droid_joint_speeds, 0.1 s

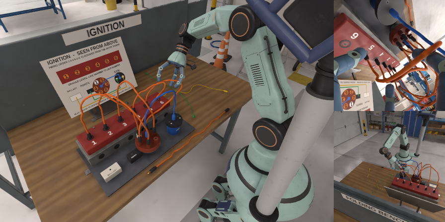R joints 22 23 90 39 84 -141, 467 -29 1093, -5 66 -75, -25 72 65, 84, tips 0 -50 147, 42 25 146, -44 26 146. Torso joints 275. Base. Camera 32 579 1621, 43 -58 -69, -80 -60 1

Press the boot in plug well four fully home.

[0.07, -0.08, -0.11, -0.03, 0.19, 0.07, 0.41, 0.000, 0.000, 0.000, 0.014, -0.006, 0.000, 0.000, 0.000, 0.000, 0.000, 0.000, 0.000, 0.00]
